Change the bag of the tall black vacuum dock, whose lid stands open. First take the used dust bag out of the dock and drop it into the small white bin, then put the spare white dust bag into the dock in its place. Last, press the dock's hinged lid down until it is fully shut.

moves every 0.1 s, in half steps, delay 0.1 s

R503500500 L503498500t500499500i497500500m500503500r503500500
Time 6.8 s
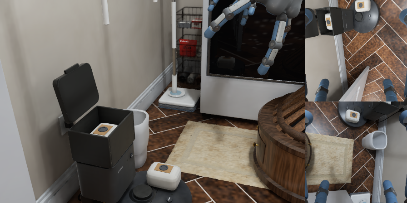C526 R575563599456581461441506580196t500390679i609500679m500609679r391500679e710518626 L555556460460586532589528536196t500610679i610500679m500390679r390500679e654520509

Lt500498500i492500502m500504500r508500502
Lt500498500i484500505m500504501r516500505
Lt500497500i484500504m500505501r516500504
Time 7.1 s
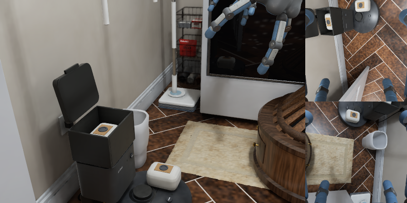C526 R575563599456581461441506580196t500390679i609500679m500609679r391500679e710518626 L555556459460586532589528536196t500609679i606500679m500393679r394500679e654520509

R501498502 Lt500497501i484500504m500506501r516500504
Lt500496500i484500502r516500502
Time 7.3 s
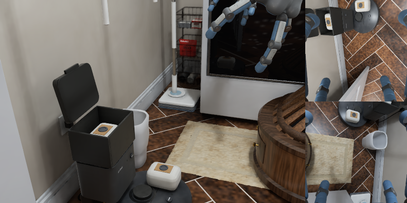C526 R575563599456581461441507580196t500390679i609500679m500609679r391500679e710518626 L555556459460586532589528536192t500607679i595500683m500395680r405500683e654520509

Lt500496500i484500502m500504500r516500502
Lt500495500i484500501m500504500r516500501
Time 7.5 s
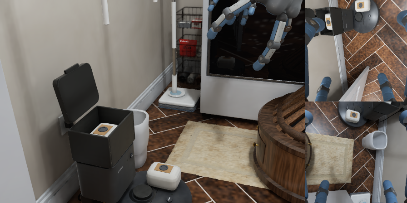C526 R575563599456581461441507580196t500390679i609500679m500609679r391500679e710518626 L555556459460586532589528536186t500604680i586500684m500399680r414500684e654520509

Lt500493501i484500501m500504500r516500501
Lt500492501i484500500m500505500r516500500
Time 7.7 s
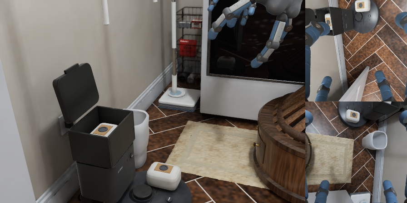C526 R575563599456581461441507580196t500390679i609500679m500609679r391500679e710518626 L555556459460586532589528536180t500601679i576500685m500402680r424500685e654520509

Lt500492500i484500499m500505500r516500499
Lt500492499i484500498m500505499r514500498
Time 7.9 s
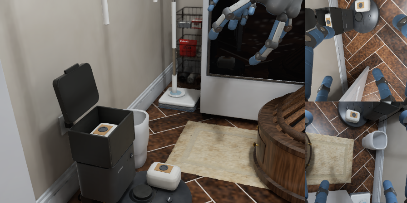C526 R575563599456581461441506580196t500390679i609500679m500609679r391500679e710518626 L555556459460586532589528536172t500596680i566500686m500405680r434500686e654520509

Lt500491499i484500498m500505500r511500498
Lt500492499i485500497m500505499r508500498
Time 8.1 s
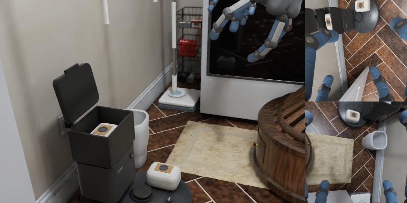C526 R575563599456581461441506580196t500390679i609500679m500609679r391500679e710518626 L555556459460586532589528536163t500590680i556500685m500408680r444500685e654520509

Li485500496m500505499r507500497
Li485500496r505500498
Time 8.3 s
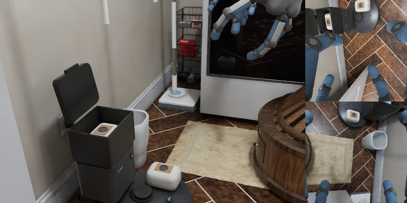C526 R575563599456581461441506580196t500390679i609500679m500609679r391500679e710518626 L555556459460586532589528536154t500585679i546500683m500411680r449500683e654520509

L504496502i485500495m500502500r505500497
Li486500494r505500497
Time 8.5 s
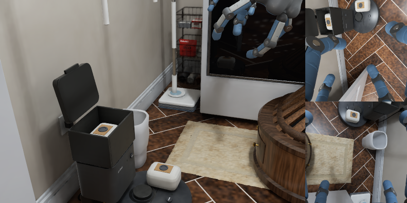C526 R575563599456581461441506580196t500390679i609500679m500609679r391500679e710518626 L555556459460586532589528536149t500583679i537500680m500415679r453500681e654520509

Li486500494
Li486500493
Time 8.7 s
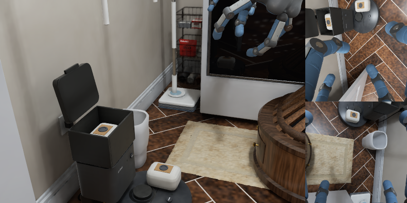C526 R575563599456581461441506580196t500390679i609500679m500609679r391500679e710518626 L555555460460586532589528536148t500583679i528500677m500415679r456500680e654520509

Li487500493
Li487500492
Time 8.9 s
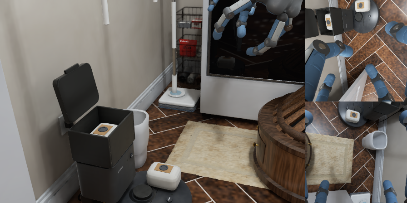C526 R575563599456581461441506580196t500390679i609500679m500609679r391500679e710518626 L555555460460586532589528536148t500583679i519500673m500415679r458500679e654520509

R503502500 L503502500i488500491
R503510500e500510500 L503510500i488500491e500510500
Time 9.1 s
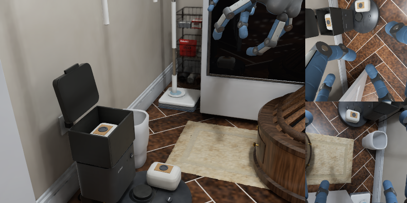C526 R575563599456581461441506580196t500390679i609500679m500609679r391500679e710518626 L555555460460586532589528536148t500583679i511500668m500415679r458500679e654520509

R503518500e500520500 L501516502i489500491e500520500
R503522500e500528500 L501522502i489500490e500528500
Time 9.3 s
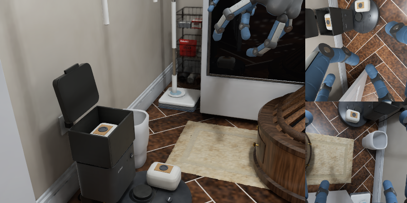C526 R575564599456581461441506580196t500390679i609500679m500609679r391500679e710519626 L555557460460586532589528536148t500583679i504500662m500415679r458500679e654520509

R501528502e500532500 L503528500i490500490e500532500
R501536502e500538500 L503534500i490500489e500538500
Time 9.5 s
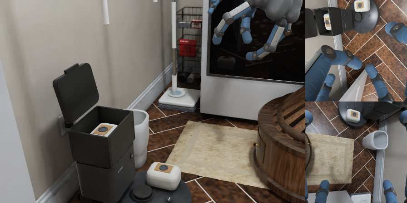C526 R575566599456581461441506580196t500390679i609500679m500609679r391500679e710522626 L555559460460586532589528536148t500583679i497500657m500415679r458500679e654523509

R503542500e500540500 L503540500i491500489e501540502
R503546500e502540499 L501546502i491500489e503540500
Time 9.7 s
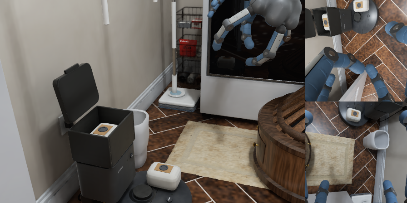C526 R575571599456581461441506580196t500390679i609500679m500609679r391500679e710526626 L555563460460586532589528536148t500583679i491500650m500415679r458500679e654527509

R503548500e502540499 L501550502i492500488e503540500
R501546502e501540502 L503546500i493500488e503540500
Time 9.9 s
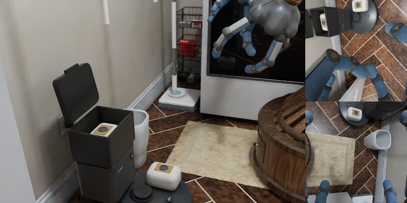C526 R575576599456581461441507580196t500390679i609500679m500609679r391500679e710530626 L555569460460586532589528536148t500583679i485500643m500415679r458500679e655532509

R500540500e500540500 L503538500i493500488e501540502
R502536499e500540500 L503534500i494500488e500540500
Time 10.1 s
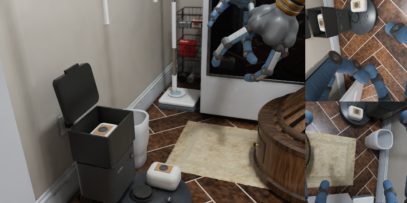C526 R575581599456581461441507580196t500390679i609500679m500609679r391500679e710535626 L556574460460586532589528536148t500583679i480500635m500415679r458500679e655536509

R503538500e500540500 L500536500i495500488e500540500
R501538502e500540500 L500536500i497500491e500540500
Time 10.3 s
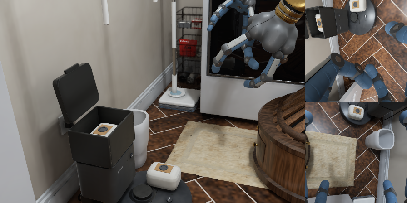C526 R575586599456581461441506580196t500390679i609500679m500609679r391500679e710539626 L556579460460586532589528536148t500583679i476500628m500415679r458500679e655541509

R501538502e500540500 L503536500i499500493e500540500
R503540500e500540500 L503540500i500500494e501540502
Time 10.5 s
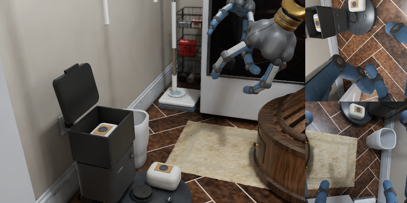C526 R575590599456581461441506580196t500390679i609500679m500609679r391500679e710544626 L555583460460586532589528536148t500583679i474500621m500415679r458500679e655545509

R503538500e500540500 L501538502i500500495e500540500
R501536502e500540500 L501536502i500500496e500540500
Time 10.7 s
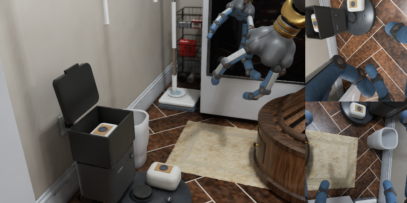C526 R575595599456581461441507580196t500390679i609500679m500609679r391500679e710548626 L556588460460586532589528536148t500583679i474500617m500415679r458500679e655550509

R501540502e500540500 L503538500e500540500
R503540500e500540500 L503538500e500540500
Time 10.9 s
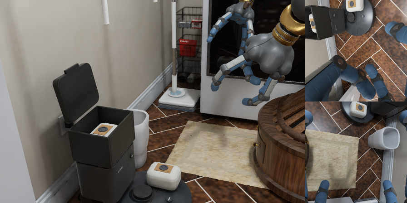C526 R575599599456581461441506580196t500390679i609500679m500609679r391500679e710553626 L555592460460586532589528536148t500583679i474500615m500415679r458500679e655554509

R503538500e500540500 L501536502e500540500
R502536499e500540500 L501536502e500540500
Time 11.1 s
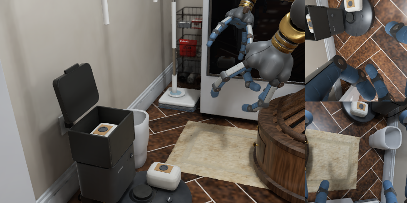C526 R575604599456581461441507580196t500390679i609500679m500609679r391500679e710557626 L556597460460586532589528536148t500583679i474500614m500415679r458500679e655559509

R500540500e500540500 L502540499e500540500
R501540502e500540500 L502540499e500540500
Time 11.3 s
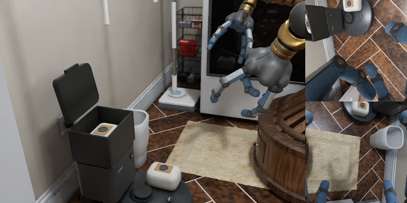C526 R575608599456581461441507580196t500390679i609500679m500609679r391500679e710561626 L555601460460586532589528536148t500583679i474500614m500415679r458500679e655563509

R501538502e500540500 L501538502e500540500
R503536500e500540500 L501536502e500540500
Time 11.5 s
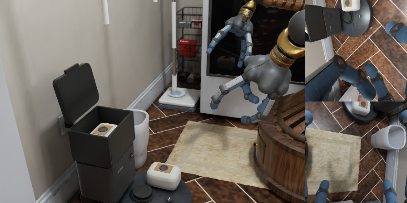C526 R575613599456581461441506580196t500390679i609500679m500609679r391500679e710566626 L556606460460586532589528536148t500583679i474500614m500415679r458500679e655568509

R503540500e500540500 L503538500e500540500
R503540500e500540500 L503538500e500540500
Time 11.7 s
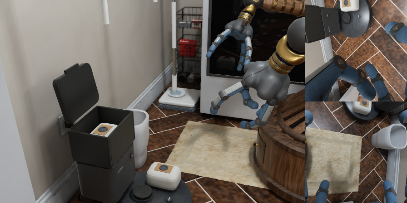C526 R575617599456581461441507580196t500390679i609500679m500609679r391500679e710570626 L555610460460586532589528536148t500583679i474500614m500415679r458500679e655572509

R500536500e500540500 L501536502e500540500
R500538500e500540500 L501538502e500540500
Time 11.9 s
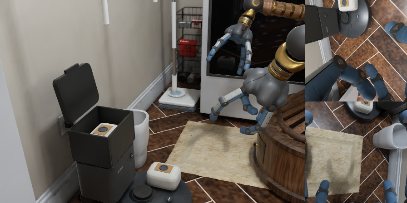C526 R575622599456581461441507580196t500390679i609500679m500609679r391500679e710575626 L556614460460586532589528536148t500583679i474500614m500415679r458500679e655577509

R501540502e500540500 L500540500e500540500
R503538500e500540500 L502536499e500540500
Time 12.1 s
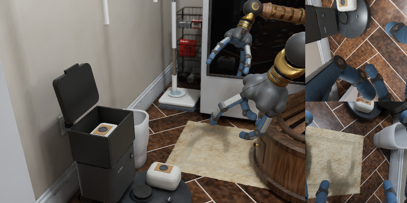C526 R575626599456581461441506580196t500390679i609500679m500609679r391500679e710579626 L556619460460586532589528536148t500583679i474500614m500415679r458500679e655581509

R503536500e500540500 L503534500e500540500
R500540500e500540500 L501540502e501540502
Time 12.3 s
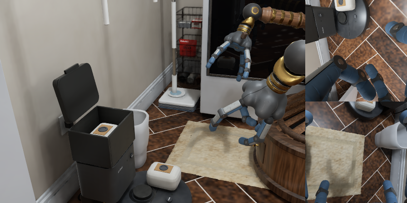C526 R575630599456581461441507580196t500390679i609500679m500609679r391500679e710584626 L555623460460586532589528536148t500583679i474500614m500415679r458500679e655586509

R500540500e500540500 L501540502e500540500
R501540502e500540500 L502538499e500540500
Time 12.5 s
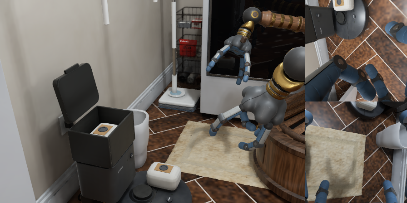C526 R575635599456581461441506580196t500390679i609500679m500609679r391500679e710588626 L556628460460586532589528536148t500583679i474500614m500415679r458500679e655590509

R503538500e500540500 L502536499e500540500
R503538500e500540500 L501538502e500540500
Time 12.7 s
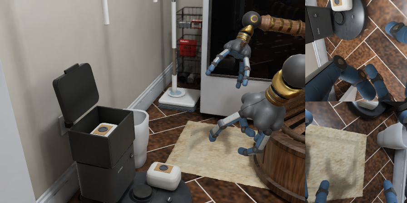C526 R575639599456581461441506580196t500390679i609500679m500609679r391500679e710593626 L556632460460586532589528536148t500583679i474500614m500415679r458500679e655594509

R500538500e500540500 L501538502e500540500
R500540500e500540500 L501538502e500540500
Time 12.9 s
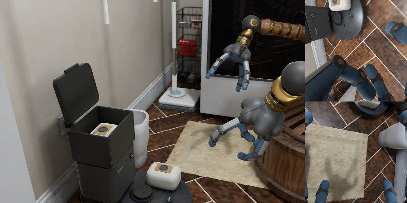C526 R575644599456581461441507580196t500390679i609500679m500609679r391500679e710597626 L556637460460586532589528536148t500583679i474500614m500415679r458500679e655599509

R501538502e500540500 L500536500e498540501
R503532500e500540500 L502532499e498540501
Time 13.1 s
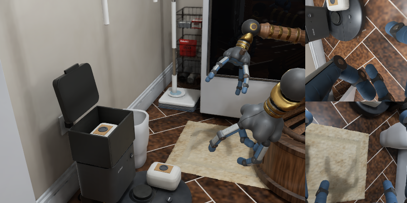C526 R575648599456581461441506580196t500390679i609500679m500609679r391500679e710602626 L556641460460586532589528536148t500583679i474500614m500415679r458500679e655603509

R502524499e500540500 L503524500e497540500
R500518500e500528500 L501518502e497528500
